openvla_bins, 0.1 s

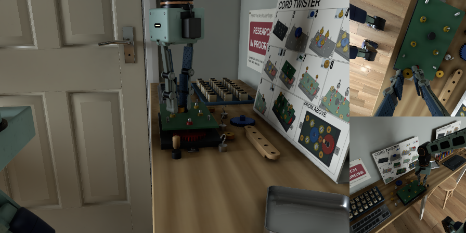R 8 -33 651, 2 95 31, 76 -22 61, 22. Base. Camera 261, -2 -95 -30

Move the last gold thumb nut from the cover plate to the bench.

135 130 120 129 166 140 27 128 128 128
